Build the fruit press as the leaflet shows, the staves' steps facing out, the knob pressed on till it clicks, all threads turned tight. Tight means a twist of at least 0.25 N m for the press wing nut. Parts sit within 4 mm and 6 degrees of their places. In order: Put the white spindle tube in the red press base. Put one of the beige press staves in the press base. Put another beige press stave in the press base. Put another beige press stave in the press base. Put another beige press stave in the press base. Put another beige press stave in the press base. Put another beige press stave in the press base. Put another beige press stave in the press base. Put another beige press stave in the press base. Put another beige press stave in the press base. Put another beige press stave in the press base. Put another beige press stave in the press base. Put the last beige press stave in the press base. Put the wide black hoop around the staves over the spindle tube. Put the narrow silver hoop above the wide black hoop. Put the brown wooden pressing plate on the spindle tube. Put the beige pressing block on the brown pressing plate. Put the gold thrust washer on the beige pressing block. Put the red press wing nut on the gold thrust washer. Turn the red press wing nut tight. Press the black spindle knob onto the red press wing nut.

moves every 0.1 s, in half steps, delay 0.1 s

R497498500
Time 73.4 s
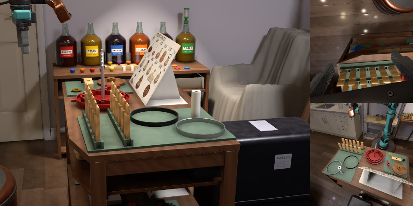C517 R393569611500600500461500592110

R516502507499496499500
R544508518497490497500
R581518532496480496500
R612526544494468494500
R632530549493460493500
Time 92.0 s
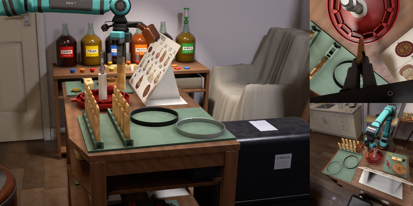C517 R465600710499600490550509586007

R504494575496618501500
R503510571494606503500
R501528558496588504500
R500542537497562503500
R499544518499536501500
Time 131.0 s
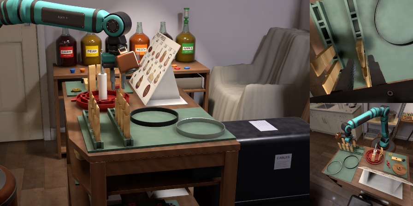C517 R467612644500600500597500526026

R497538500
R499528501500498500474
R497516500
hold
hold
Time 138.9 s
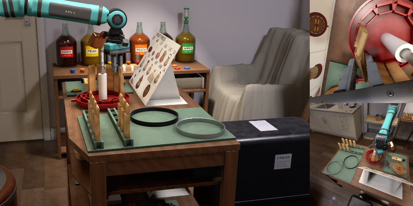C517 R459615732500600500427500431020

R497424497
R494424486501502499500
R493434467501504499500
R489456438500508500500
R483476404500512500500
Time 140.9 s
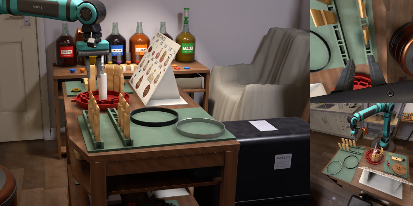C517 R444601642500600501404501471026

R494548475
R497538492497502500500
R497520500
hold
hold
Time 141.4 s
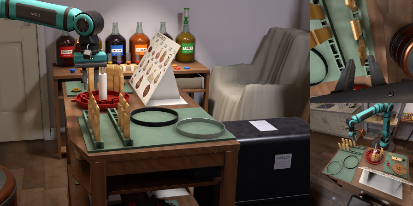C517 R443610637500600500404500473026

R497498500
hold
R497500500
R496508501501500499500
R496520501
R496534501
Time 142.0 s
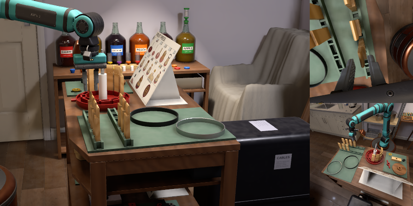C517 R443612637500600500404500473026

R499540501
R499538501
R499528501500500500474
hold
hold
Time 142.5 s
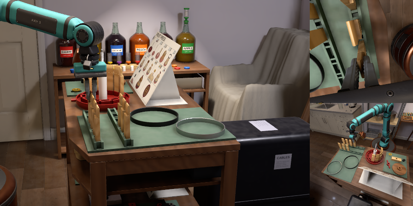C517 R443618637500600500404500473007

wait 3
R499500501
R497482500
R497458503
R494430506
R493416513501502499500
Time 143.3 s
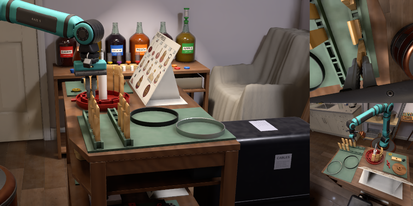C517 R443613637500600501404500473007

R489428534501506499500
R483448562501508499500
R475468596500514497500
R466480624501520496500
R460484639503524494500
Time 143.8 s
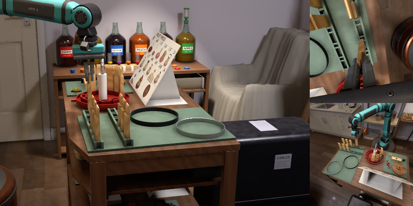C517 R439603652502600501402502481007

R459488646506526494500
R460488647506528494500
R460488647504530493500
R460488647504532493500
R460488647506532492500
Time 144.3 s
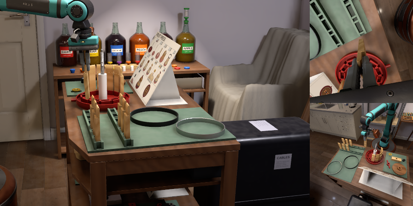C517 R431601683506600502400506502007

R462488649506530492500
R462488646504528493500
R462488643503526494500
R463494633503522494500
R470510606501516496500
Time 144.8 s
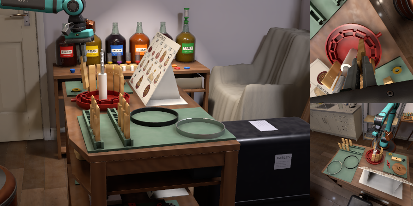C517 R424599713512599501403511523007

R479528575503512497500
R489544542
R494546520501504499500
R497532506
R499514501
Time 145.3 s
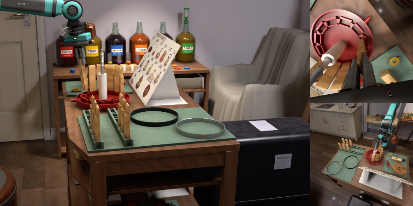C517 R421607723513599502405512529007

hold
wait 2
R497500500
R497504500501500499500
R499506499
R499506499
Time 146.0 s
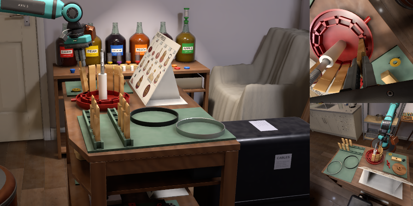C517 R422608723514599502405513529007

R497504497
R494502497
R493500499
R492498497
R496500499500500503500
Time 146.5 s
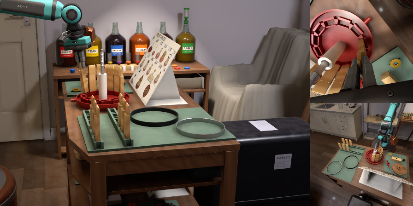C517 R421609723514599502405513529007

R501502499500500506500
R506504500499500507500
R507506501499500507500
R508508503499500507500
R510510501500502508500
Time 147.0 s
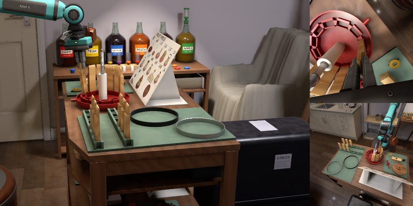C517 R422610723509600501405509529007

R510512501501502507500
R493500499501500499500
hold
hold
hold
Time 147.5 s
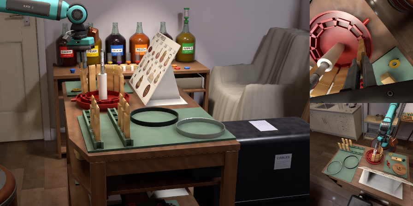C517 R422610723508600501405508529007

R497500500
hold
R494498500
R496494501501500496500
R494494503501500493500
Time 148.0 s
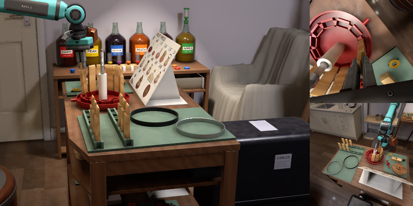C517 R422610723509600501405508529007

R496496501
R497500500
R500504500
R497504500
R496502499
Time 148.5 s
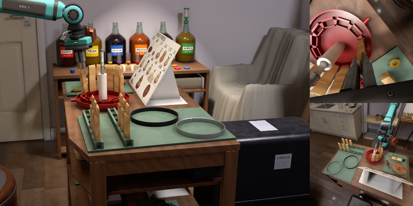C517 R422610723511599502405510529007

R492500497
R492500497
R494500497500502503500
R499502499499502507500
R501506499499502510500
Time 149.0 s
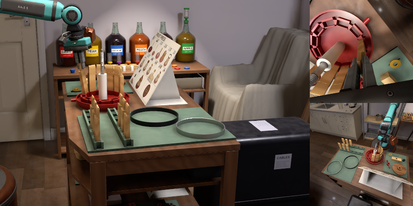C517 R421610723513599502405512529007

R506508500499500513500
R506508500499500513500
R504506501499500513500
R504506501497500511500
R504508501497500511500
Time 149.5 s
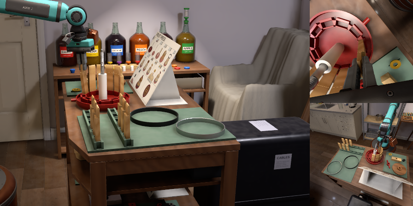C517 R423612723506600502405506529007

R504510501500500511500
R504510501500500511500
R503510500500500508500
R501510501499500507500
R499512501500502506500
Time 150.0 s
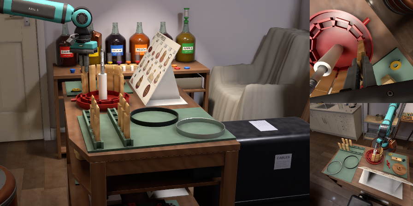C517 R424614723501600501404500529007

R497508500
hold
R496502501500500503500
hold
hold
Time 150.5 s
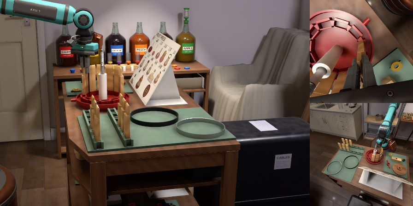C517 R425615723499600500404499529007

hold
R497498500500500500500
hold
hold
hold
R497498500500500500500
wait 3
R497498500500500500513
hold
hold
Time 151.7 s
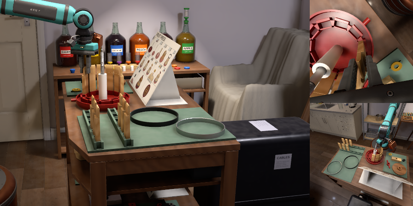C517 R425615723500600500404500529020

hold
R500494500
R497478500500500503500
R497458500
R499430499
R503410494501498501500
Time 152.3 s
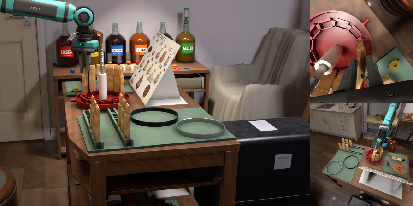C517 R425610723499600500404499529020

R511404477501496501500
R521412456500492500500
R537438424500488500500
R549466394500484500506
R561492374500480500500
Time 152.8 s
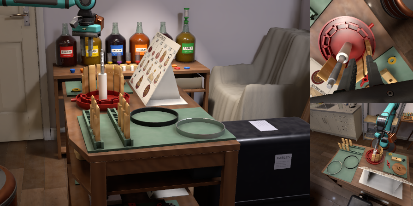C517 R430594712498600501403498523024

R565506364500478500500
R565512361499476499500
R566514360499474499500
R566514360499474499500
R568514359499472499500
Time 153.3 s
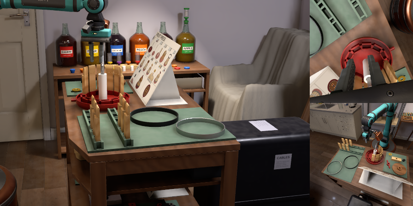C517 R445596683498600502400498505026

R568514359499472499500
R566514360499474499500
R566514360497476500500
R566514360497476500500
R566514363497478500500
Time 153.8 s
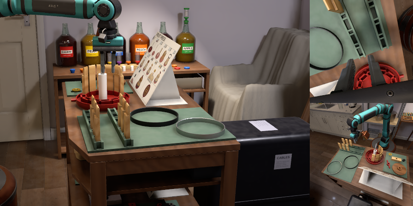C517 R459599653498600501401498486026

R564514368499480499500
R551524390499484499500
R537538418499488499500
R520548452
R507550479497496500500
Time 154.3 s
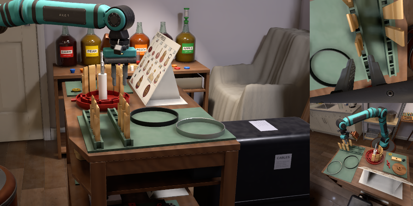C517 R470606630498600501403499475026

R500536494
hold
R499504501500500500500
hold
hold
R499506501
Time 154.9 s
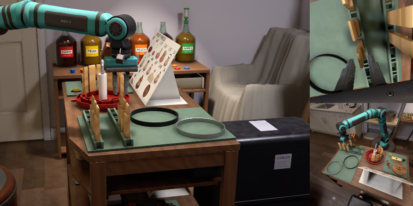C517 R470611630498600500403498474026

R500518500500500497500
R501530501501498496500
R499534501
R499530501
R497522500499500499474
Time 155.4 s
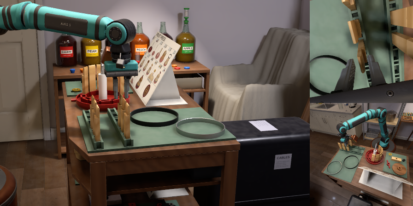C517 R471617630500600501404500473026

R497512500
hold
R497500503
hold
hold
R499496501
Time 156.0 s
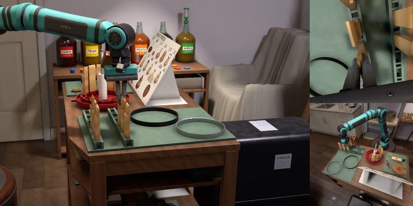C517 R471619630500600500404500473007

R499476501
R497452503
R494420506501500499500
R490406513
R477410534
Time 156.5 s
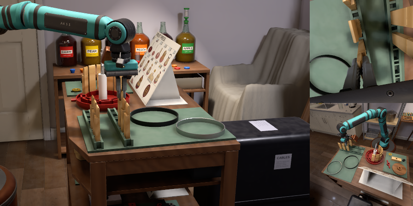C517 R471611630500600500404500473007

R462430561501500499500
R441456593503502497500
R428476617504502496500
R418488630504502496500
R415492636504502496500
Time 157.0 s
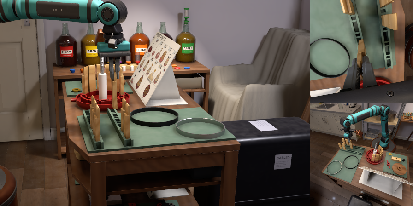C517 R461600647502600502403503474007

R415494636506502494500
R415494636506502494500
R415494636506502494500
R417494637506502494500
R417494637506502494500
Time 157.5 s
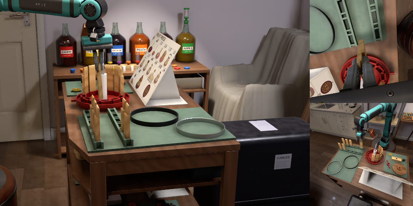C517 R443599676506600504403507476007

R417494637
R418494633504502496500
R421496627
R435512602506500497500
R453530575504500499500
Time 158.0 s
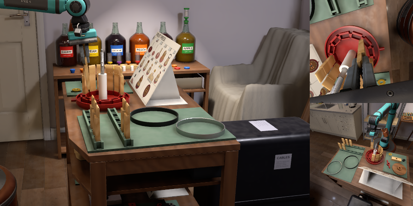C517 R427599704509599506403511477007

R475544542
R487546521
R494532506
hold
R497502500
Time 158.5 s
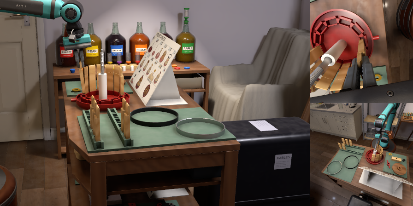C517 R422607712510599508403511477007

hold
hold
R499500499
R499506499
R497510500
R497512500500500497500
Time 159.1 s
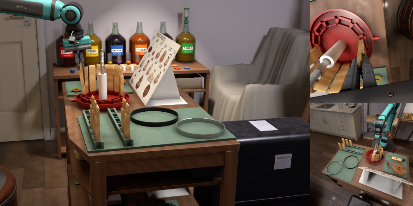C517 R422608711510599508403511477007

R497510500
R497508500
R499504499
R497502497
R496500496
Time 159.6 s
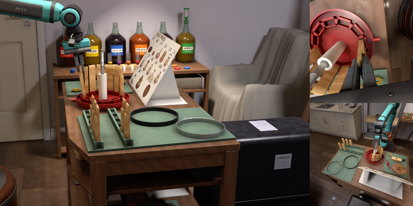C517 R422610711511599508403512477007

R494498494
R497500497499500501500
R500502500497500506500
R504504504496502507500
R506506506494502508500
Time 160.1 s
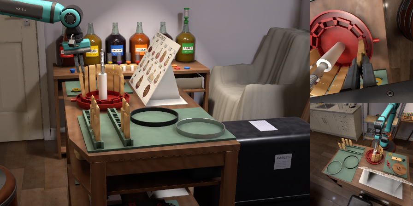C517 R422611711509599507403510478007

R504506507493500507500
R504504507494500506500
R504504507494500506500
R506506506496500507500
R506508506496500507500
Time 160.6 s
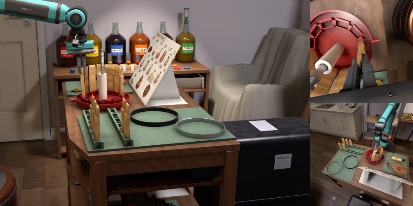C517 R424613712504600503403504478007

R504510504497500506500
R501508504496500504500
R501510504
R500510503
hold
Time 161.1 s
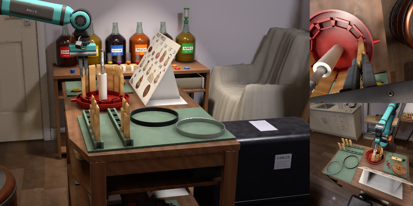C517 R425615713500600500403500478007

hold
R499500501500500500513
hold
hold
R497484500
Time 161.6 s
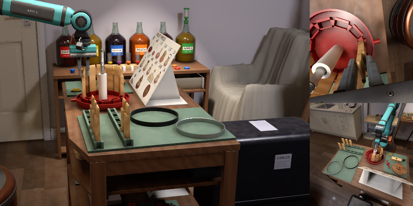C517 R425616713500600500403500477020

R497464500
R499440499500502500500
R499422496500506500500
R503424483500516500500
R506436463500530500500
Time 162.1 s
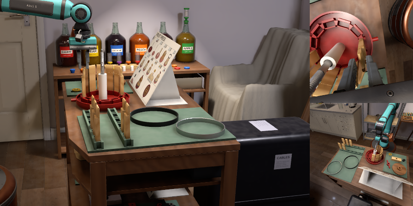C517 R425604712500600500402500481020

R514460432500554500500
R523480401500578500506
R528492381500598500500
R528498376500610500500
R527498380499618499500
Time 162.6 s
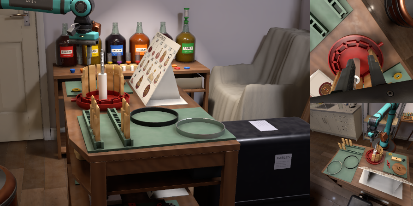C517 R430600693500600501407499537026

R525500384499620499500
R525500390497620500500
R524500394497620500500
R523500395497620500500
R523500395499620499500
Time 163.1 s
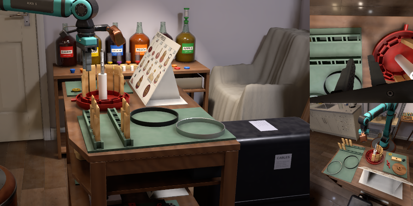C517 R436600669500600501471499596026

R523498395499618499500
R524498394497618500500
R525498390497620500500
R527500385499620501500
R527500380499616501500
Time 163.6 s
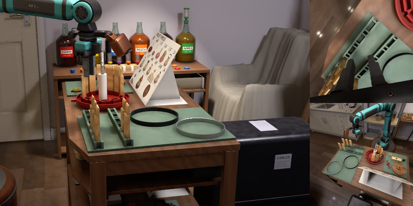C517 R441600645500600501557499582026

R530500377499608501500
R524512391497592500500
R518530417497572500500
R511544449497548500500
R504546476497526500500
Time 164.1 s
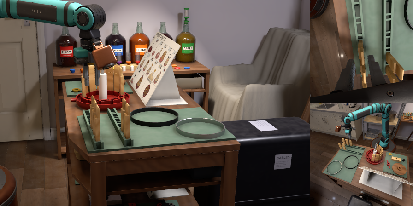C517 R446605624500600501595500532026

R500538492499512499500
hold
hold
hold
R499500501
R499510501
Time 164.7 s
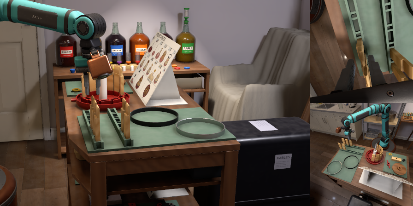C517 R446610623500600500596500526026

R499522501
R497534500499500501500
R497538500
R497534500
R499526501500500500474
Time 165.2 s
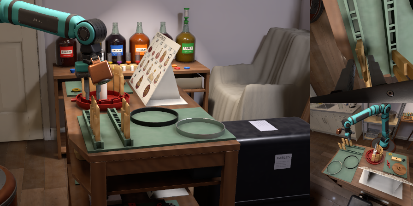C517 R447616623500600500596500527026

R496516501
hold
hold
hold
R499504501
